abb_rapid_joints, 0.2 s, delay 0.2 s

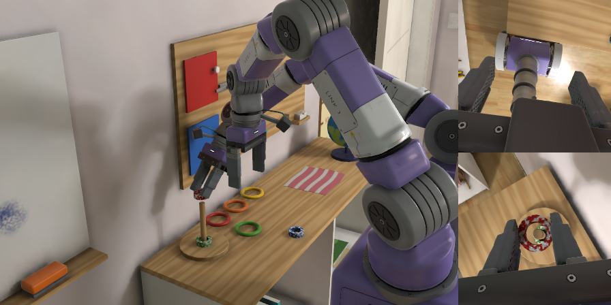R joints -1 60 -6 70 30 42 85, 620 -59 183, 20 55 -81, 94 -34 0, 38. L joints -29 34 -4 102 -19 54 38, 429 13 302, 0 0 -100, 0 -100 0, 94. Torso joints 388. Camera -126 910 782, 52 -77 -37, -83 -55 -2
T_ROB_R: MoveAbsJ [-1.0,60.4,-6.0,70.1,29.7,42.1,85.3], vmax, fine, tool0;
T_ROB_R: g_MoveTo 38.3;
T_ROB_L: MoveAbsJ [-28.9,34.3,-4.3,101.8,-19.4,54.4,37.9], vmax, fine, tool0;
T_ROB_L: g_MoveTo 94.0;
Set_torso [387.8];

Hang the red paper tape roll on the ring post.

T_ROB_R: MoveAbsJ [0.4,63.3,-5.2,69.2,30.1,40.4,83.3], vmax, fine, tool0;
T_ROB_R: g_MoveTo 35.2;
